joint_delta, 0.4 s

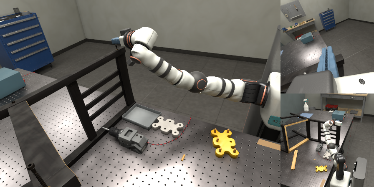R joints 112 43 27 -75 -72 37, 259 -706 369, -29 -93 -22, -96 29 2, 3. Torso joints 509. Camera 876 -181 627, -68 -47 -56, -51 86 -10

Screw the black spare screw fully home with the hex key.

R392540729742477324497
